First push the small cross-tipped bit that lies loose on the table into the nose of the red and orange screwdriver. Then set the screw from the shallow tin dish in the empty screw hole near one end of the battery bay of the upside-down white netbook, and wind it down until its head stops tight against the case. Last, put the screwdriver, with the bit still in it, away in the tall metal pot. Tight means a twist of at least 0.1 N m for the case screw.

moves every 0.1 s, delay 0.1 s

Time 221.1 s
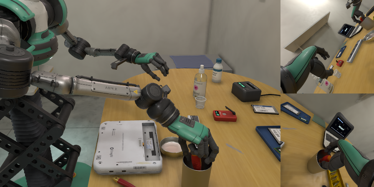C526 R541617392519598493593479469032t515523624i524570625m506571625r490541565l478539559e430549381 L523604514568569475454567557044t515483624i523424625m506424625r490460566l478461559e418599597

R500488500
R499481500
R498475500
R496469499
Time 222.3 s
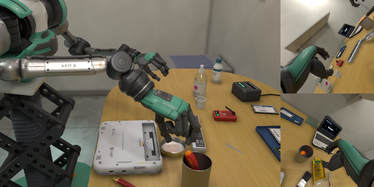C526 R522591378520598492593479469032t515523624i524570625m506571625r490540566l478539559e408543373 L523604513568568475454567557044t515483624i523424625m506424625r490460566l478461559e418598597

R483495486
R492497493
hold
hold
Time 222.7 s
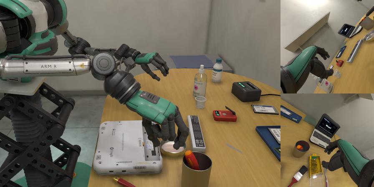C526 R516589373520598493593479469032t515523624i524570625m506571625r490540566l478539559e399542373 L523604514568568475454567558044t515483624i523424625m506424625r490460566l478461559e418598597

hold
hold
hold
hold
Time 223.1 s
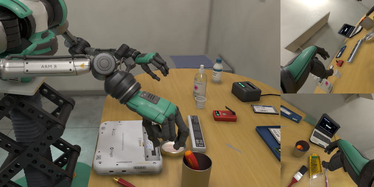C526 R516589373519598493593479469032t515523624i524570625m506571625r490540566l478539559e399542373 L523604514568569475454567558044t515483624i523424625m506424625r490460566l478461559e418599597

hold
hold
hold
hold
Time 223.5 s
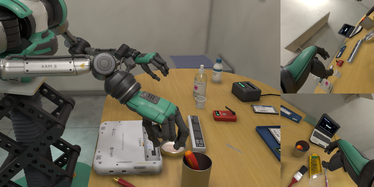C526 R516589373519598493593479469032t515523624i524570625m506571625r490540566l478539559e399542373 L523604513568569475454567558044t515483624i523424625m506424625r490460566l478461559e418599597

done
